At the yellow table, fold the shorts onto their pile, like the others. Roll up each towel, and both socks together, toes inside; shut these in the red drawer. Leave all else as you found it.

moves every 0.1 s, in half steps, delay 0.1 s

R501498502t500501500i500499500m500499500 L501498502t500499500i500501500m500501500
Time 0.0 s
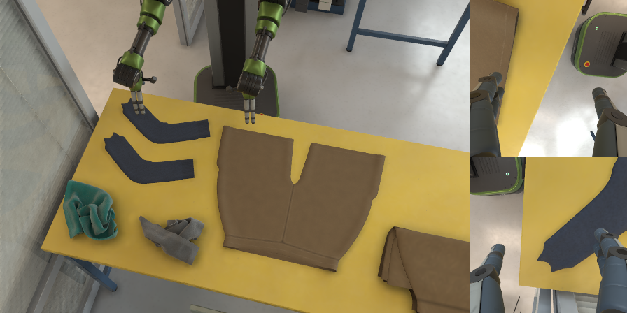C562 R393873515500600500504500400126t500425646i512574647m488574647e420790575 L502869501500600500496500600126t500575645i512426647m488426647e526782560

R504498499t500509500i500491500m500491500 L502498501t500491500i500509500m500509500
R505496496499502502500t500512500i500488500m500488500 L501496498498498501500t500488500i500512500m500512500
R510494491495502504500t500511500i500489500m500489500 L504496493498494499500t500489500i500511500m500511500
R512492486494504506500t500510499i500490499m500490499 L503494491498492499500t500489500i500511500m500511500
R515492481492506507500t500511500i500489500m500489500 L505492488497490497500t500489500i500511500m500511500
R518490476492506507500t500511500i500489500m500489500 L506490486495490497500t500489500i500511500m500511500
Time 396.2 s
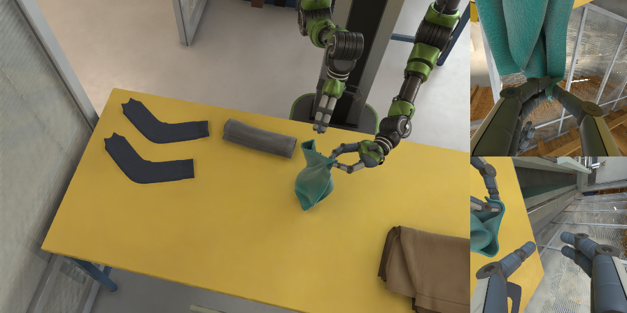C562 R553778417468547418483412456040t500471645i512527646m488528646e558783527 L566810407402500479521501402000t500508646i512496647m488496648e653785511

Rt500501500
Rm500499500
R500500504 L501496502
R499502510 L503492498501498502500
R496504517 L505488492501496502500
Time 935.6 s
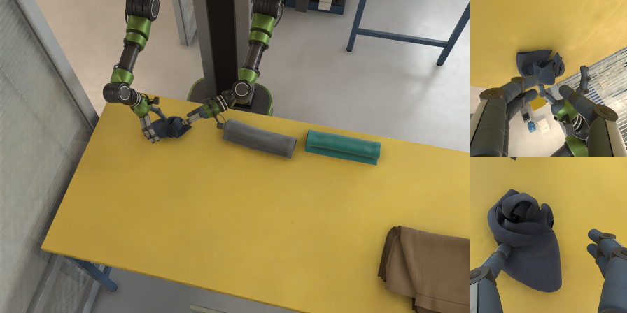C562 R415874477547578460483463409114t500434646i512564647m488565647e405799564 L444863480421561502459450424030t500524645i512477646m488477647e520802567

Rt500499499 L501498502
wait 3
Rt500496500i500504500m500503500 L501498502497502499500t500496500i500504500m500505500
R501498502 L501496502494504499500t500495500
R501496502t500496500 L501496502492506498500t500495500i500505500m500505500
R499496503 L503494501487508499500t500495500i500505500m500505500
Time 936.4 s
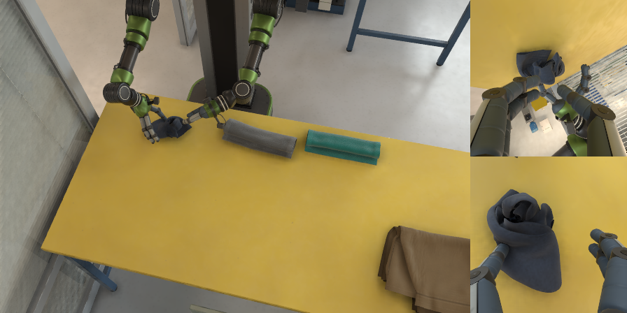C562 R415874477547578460483463409120t500431645i512568647m488568646e405799564 L444863480421562502458448426023t500520645i512480646m488481647e520802567

R498494501498500501500 L504494502486512500500t500495500i500505500m500505500
R498492501 L506492501483514499500t500495500i500505500m500505500
R501492502t500501500 L507492503480518498500t500495500i500505500m500506500
R501492502 L507490503477520498500t500495500i500505500
R501490502t500502500 L507490503475522497500t500498499i500501499m500502499
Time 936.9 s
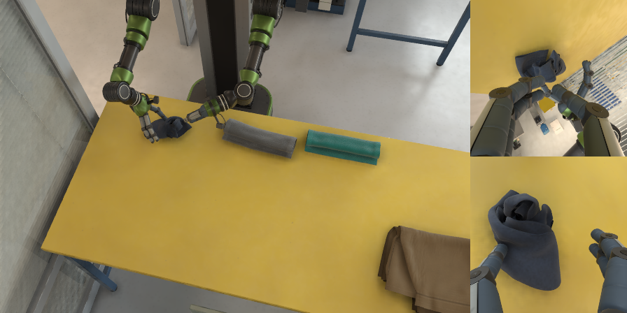C562 R414873477547578459484462409122t500429645i512569647m488568646e406799565 L445861480422563502450441437008t500513645i512487646m488488647e520802566

R498490501 L506490501473522498500t500494498i500504499m500505498
R498490501 L506492501473522498500t500498499i500501499m500502499
R499490503 L506492501474524500500t500494498i500505499m500505499
R499490503 L506492501474524500500t500492496i500507497m500507497
R501490502 L506492501474524500500t500491496i500508497m500508497
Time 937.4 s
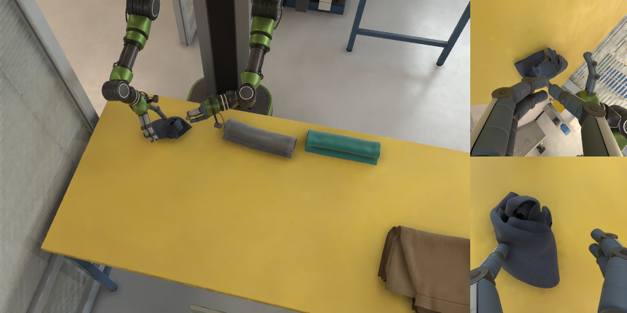C562 R414872477547578459484462409120t500431645i512569647m488568646e406799565 L446860480424564502441431458000t500507643i512492645m488493645e519802564

R501492502 L506492501474524500500t500505503i500497502m500496502
R501492502 L504494502475524502500
R499492503 L504496502475524502500i500496502
R499492503 L502498503475524502500
R499492503 L502496503475524502500
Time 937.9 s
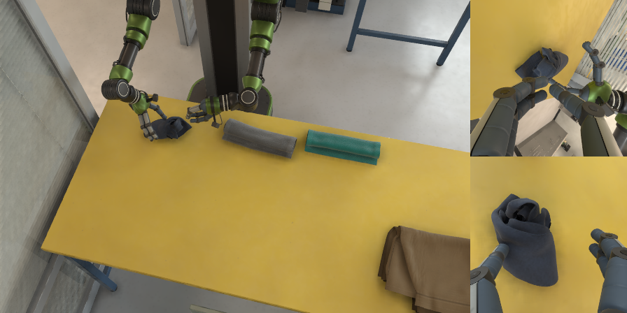C562 R414870477547578459484462409120t500431645i512569647m488568646e406799566 L447859480424565503436426482002t500510646i512491646m488491647e518802560

R501492502501500502500 L501496502474524504500
R501490502 L501498502474526504500
R501490502 L501500502473526503500
R501490502 L501500502472528501500
R500490504 L501498502472530501500
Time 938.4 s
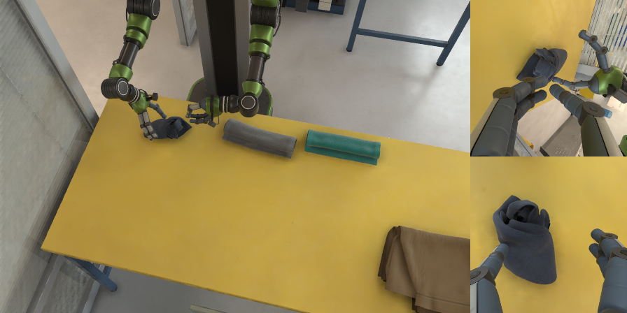C562 R414868477546579459484463409120t500431645i512569647m488568646e406799566 L447859481424564505436423508003t500510646i512490646m488491647e517801554

R500490504502498499500 L501498502472530501500
R500490504 L501498502471532499500
R501490502502498499500 L499498503471532499500
R501492502503498501500 L499498503469532500500
R502492503 L499498503471532499500
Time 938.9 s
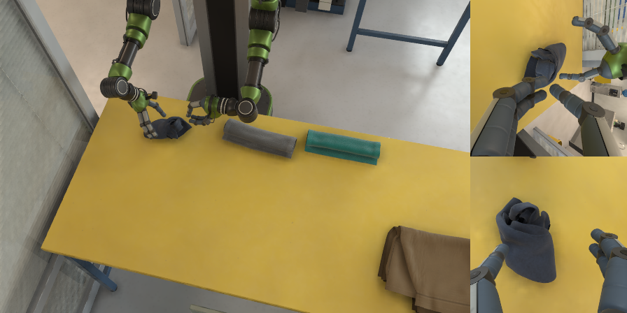C562 R414867478547579461485464408120t500431645i512569647m488568646e406799566 L447859481425566508441428538003t500510646i512490646m488491647e516801548

R500492504503498501500 L501498502470532498500
R500492504502498499500 L501498502470530498500
R500494504503498498500 L501498502470530498500
R502494503 L499498503473528498500
R502496503504498500500 L499498503473526498500
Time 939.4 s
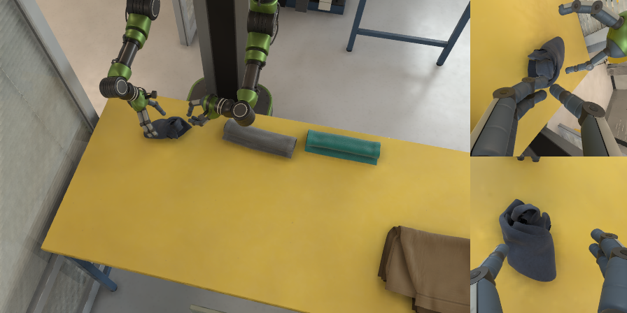C562 R414865478548580463486466407120t500431645i512569647m488568646e406799565 L447858481428569510453442566003t500510646i512490646m488491647e514800542

R502496503 L499498503473526498500
R502496503503498501500 L501500502475524497500
R502498503502498499500 L501500502476524499500
R504500502502498499500 L499502503476522499500
R505502504503498498500 L499504503476522499500
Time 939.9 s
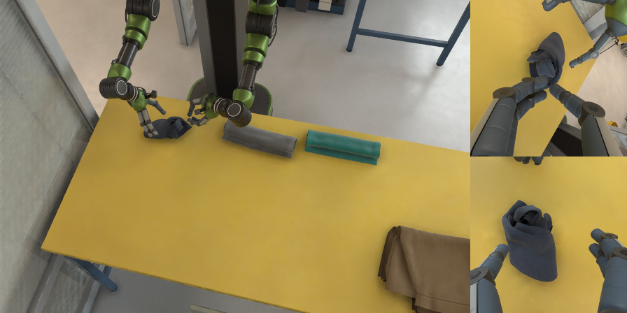C562 R415865479549580465487468406120t500431645i512569647m488568646e406799564 L447859481431572509464455582003t500510646i512490646m488491647e513799541

R507502503 L499506503474522500500
R508502505503498498500 L498508501474522500500
R508502505503496498500 L498510501474522500500
R509502504 L498510504475522497500
R509502504504496500500 L498512504473522498500
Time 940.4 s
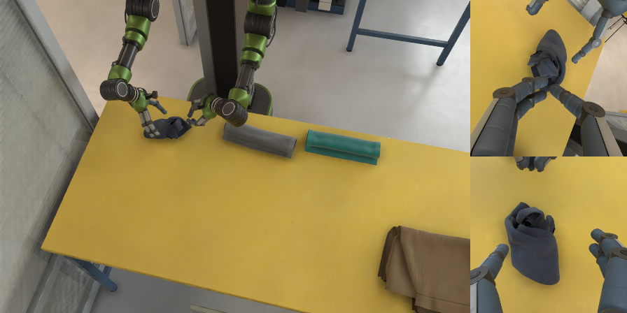C562 R416866479550580468488470405120t500431645i512569647m488568646e405799563 L447861481432573507478471593003t500510646i512490646m488491647e512799540

R511504502 L498512504474522500500
R509504504504498500500 L498514504474522500500
R509504504503498498500 L498514504476522499500
R508504502503498498500 L497514502477522501500
R508504502503498498500 L497512502477520501500
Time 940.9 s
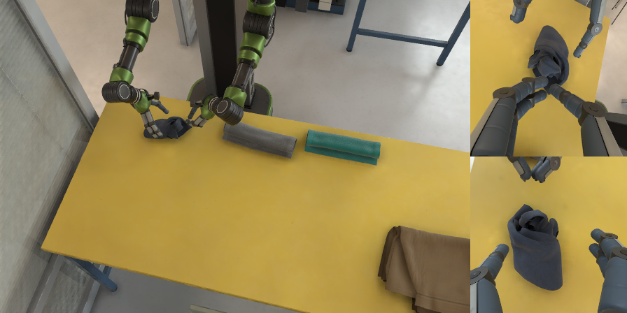C562 R418867480551581472490473404120t500431645i512569647m488568646e406798562 L446864481434575503493489599003t500510646i512490646m488491647e511799540

R508504502504498500500 L497512502477520501500
R508506502504496500500 L498512504477520501500
R507506503504496500500 L496512505478522502500
R507506503504496500500 L496510505478522502500
R507506503504498500500 L495510503476524503500
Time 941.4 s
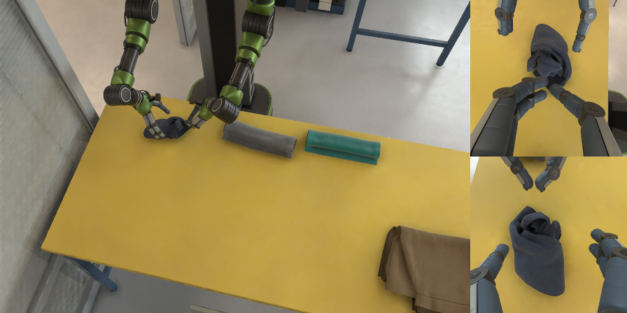C562 R419868480552581475492476403120t500431645i512569647m488568646e405797559 L446866481434575501508506599003t500510646i512490646m488491647e511799541

R506506501506498501500 L493510504476524503500
R506508501507496500500 L492510505476526503500
R504510502507496500500 L493510507476526503500
R504510502507496500500 L493510507476526503500
R504510502507498500500 L493512507479522504500
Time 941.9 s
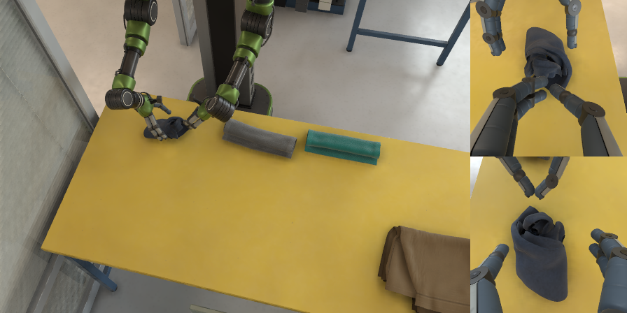C562 R420870480553583481494481402120t500431645i512569647m488568646e405796555 L444869482432573501527525593003t500510646i512490646m488491647e510799542

R504510502507498500500 L492512505483520504500
R504512502506498501500 L492512505488514503500
R506512501507496503500 L493510504491510501500
R507512503 L493512504494506502500
R507512503505498504500 L495512503
